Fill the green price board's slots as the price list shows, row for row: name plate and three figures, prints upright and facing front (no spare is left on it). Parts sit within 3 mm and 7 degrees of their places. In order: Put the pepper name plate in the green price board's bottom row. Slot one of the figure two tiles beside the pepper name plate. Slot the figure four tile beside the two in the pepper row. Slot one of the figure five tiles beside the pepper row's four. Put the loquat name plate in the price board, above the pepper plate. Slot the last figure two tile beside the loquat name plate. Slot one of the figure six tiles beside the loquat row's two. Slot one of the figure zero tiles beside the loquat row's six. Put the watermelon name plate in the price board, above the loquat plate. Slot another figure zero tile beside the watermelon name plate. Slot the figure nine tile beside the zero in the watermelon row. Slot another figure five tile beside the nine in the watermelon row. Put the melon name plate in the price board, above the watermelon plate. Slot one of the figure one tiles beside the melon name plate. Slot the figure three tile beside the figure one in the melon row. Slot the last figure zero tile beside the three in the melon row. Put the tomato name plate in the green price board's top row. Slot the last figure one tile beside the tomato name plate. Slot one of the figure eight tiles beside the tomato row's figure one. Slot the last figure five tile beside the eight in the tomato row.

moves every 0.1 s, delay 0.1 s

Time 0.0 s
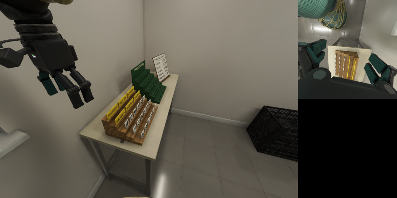C534 R443542313500600500413500550112e559474279 E530534

hold
B501500497
B503500489
B505500477
B507500465
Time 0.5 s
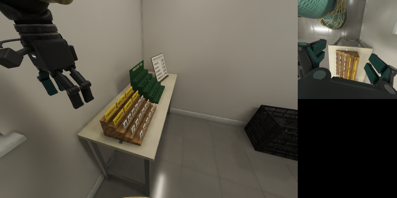C534 R443542313500600500413500550112e558474279 E530534

B510500455
R501500500 B512499445
R502500501 B514499436
B515499431
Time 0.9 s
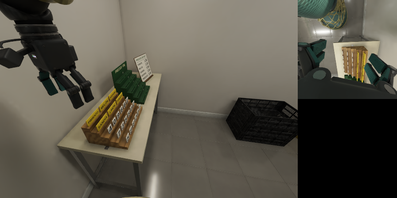C534 R444542313500600500413500550112e557474280 E530534

B517499426
B517499423
B517499421
B518499421
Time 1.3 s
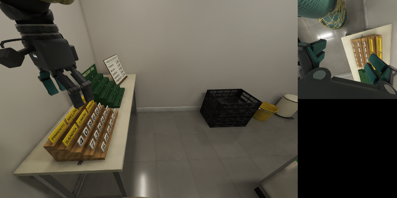C534 R444542313500600499413500550112e557474280 E530534

B518499424
B516499428
B515499433
B513499442
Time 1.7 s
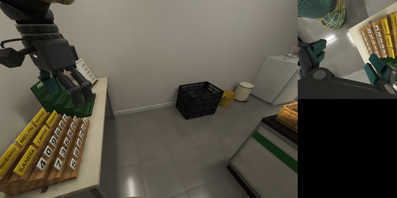C534 R444542313500600499413500550112e557474280 E530534

B511499451
R499500500 B509499461
B507500471
R499500499 B504500483
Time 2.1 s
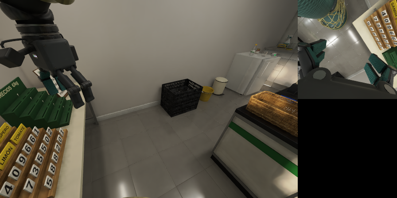C534 R444542313500600499413500550112e559474279 E530534

R498500499 B502500494
B505500505
B512500515
B520500524
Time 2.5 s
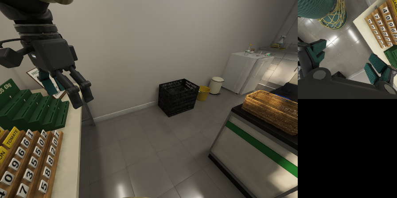C534 R443542313500600500413500550112e559474279 E530534

B528501532
B535501541
R499500501 B542502548
B549502555
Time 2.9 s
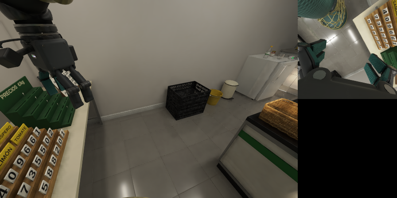C534 R443542313500600500413500550112e559474276 E530534

R499501501 B555503560
B560503567
B564504571
B567505575
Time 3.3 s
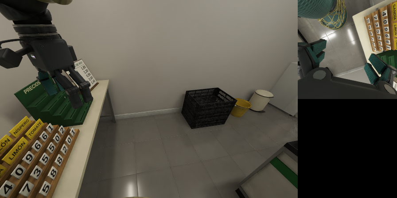C534 R443542313500600500413500550112e558474274 E530534

B570505577
R499500500 B572505578
B572505580
B572505580
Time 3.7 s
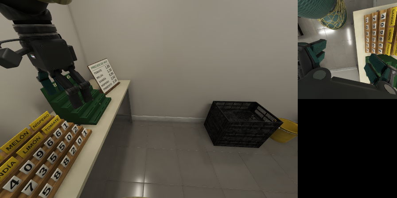C534 R443542313500600500413500550112e558474274 E530534

B571505578
B569505577
B566505573
B562504568
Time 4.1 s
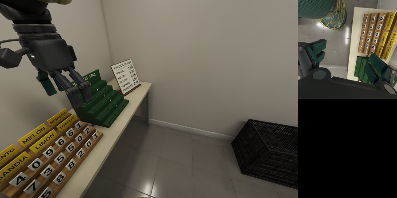C534 R443542313500600500413500550112e558474274 E530534

B558504562
B553503557
R500500500 B546503550
B539502544
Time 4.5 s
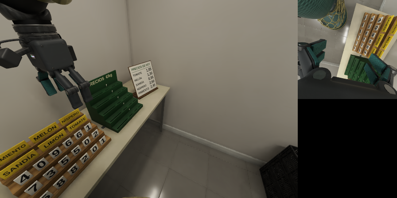C534 R443542313500600499413500550112e558474275 E530534

B532502535
B526501527
B518501518
B509501510
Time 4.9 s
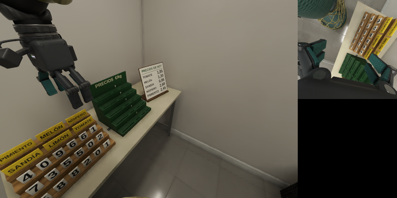C534 R443542313500600499413500550112e558474277 E530534

R500499498 B502501506
B500501511
B500501521
B499501531
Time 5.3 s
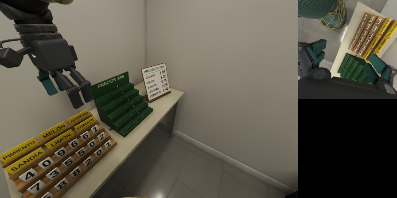C534 R443542313500600500413500550112e559474279 E530534

B499501540
R498499498 B500501549
B500501557
B499501564
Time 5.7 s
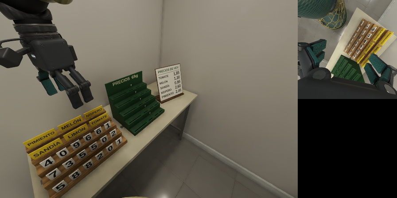C534 R443542313500600500413500550112e560474278 E530534

B499501570
R499500499 B500501575
B500501578
B499501579
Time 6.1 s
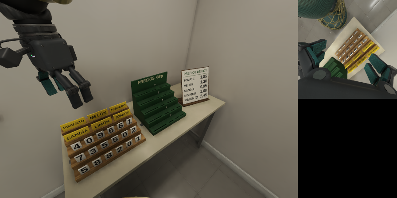C534 R443542313500600500413500550112e560474277 E530534

R499500499 B499501581
B500501581
B500501579
B499501575
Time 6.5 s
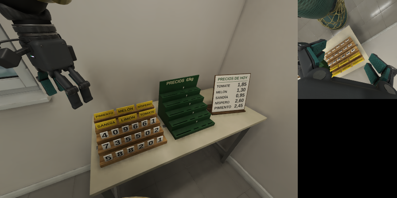C534 R443542313500600500413500550112e560474277 E530534

B499501571
R500499499 B499501566
B499501559
B499501552
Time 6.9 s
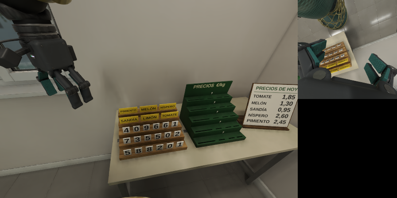C534 R443542313500600500413500550112e560474277 E530534

B499501543
B499501533
R501500500 B499501523
B500501513
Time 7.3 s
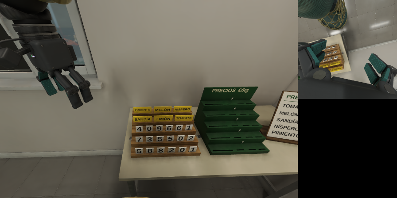C534 R443542313500600500413500550112e559474278 E530534

R501500500
hold
hold
hold
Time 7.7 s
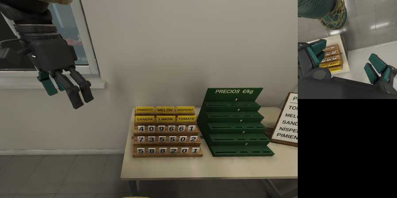C534 R443542313500600500413500550112e559474279 E530534

R500500500
hold
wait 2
B500500500 E496507
E483527
